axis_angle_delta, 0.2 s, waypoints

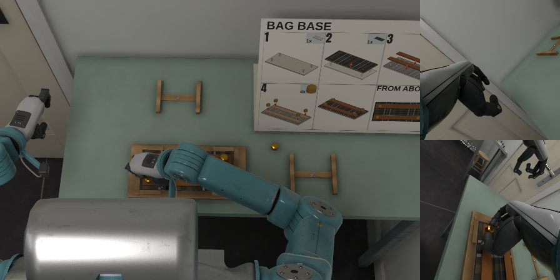R 387 39 22, 0 0 -100, 42 91 0, 10, tips 18 30 106, 18 65 108, 7 45 69. L 504 274 119, 41 -7 -91, -89 16 -42, 19, tips 17 -23 106, 17 -70 108, 6 -43 74. Base. Camera -52 -124 1310, 39 2 -92, 3 -100 -1

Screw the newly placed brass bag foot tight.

right position: 0.0 0.0 0.0; gripper: 0.7; thumb: -1.1 0.3 0.0; index: 1.0 -0.3 0.0; middle: 0.0 0.0 -0.1
left position: 0.0 0.0 0.0; gripper: 1.9; thumb: 0.0 0.0 0.0; index: 0.0 0.0 -0.1; middle: 0.0 0.0 0.0
base: 0.0 0.0 0.0
